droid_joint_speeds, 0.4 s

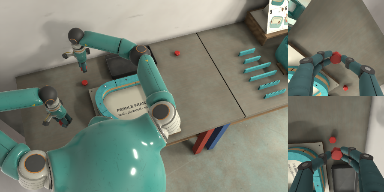R joints 91 32 -66 67 -97 92 -122, 564 -68 131, 1 0 -100, 100 -9 1, 22, tips 0 -19 145, 12 19 146, -12 20 146. L joints 99 61 -86 134 -89 76 133, 312 121 134, 0 -1 -100, 78 63 -1, 21, tips 0 20 145, 12 -17 146, -12 -20 146. Torso joints 473. Base. Camera -341 60 1325, 45 -25 -86, -42 -91 4

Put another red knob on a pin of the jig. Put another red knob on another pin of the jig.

[-0.04, 0.11, -0.04, 0.55, 0.04, 0.01, -0.73, 0.95, 0.000, 0.000, 0.000, 0.000, 0.000, 0.000, 0.000, 0.000, 0.000, -0.16, 0.45, -0.03, 0.13, -0.08, -0.04, 0.65, 0.95, 0.000, 0.000, 0.000, 0.000, 0.000, 0.000, 0.000, 0.000, 0.000, 0.000, 0.000, 0.000, 0.000]
